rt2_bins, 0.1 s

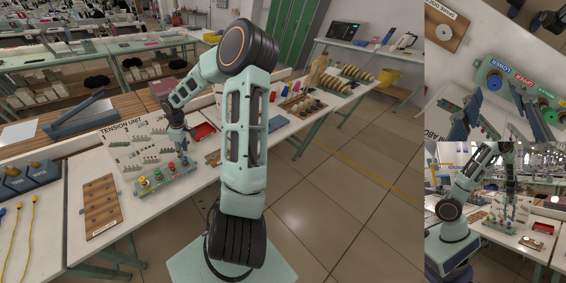R 482 -67 141, 0 0 -100, -72 70 0, 50. Base. Camera -13 90 726, 58 -39 -71, -56 -83 0

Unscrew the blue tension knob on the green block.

0 128 128 128 128 128 128 162 128 128 128
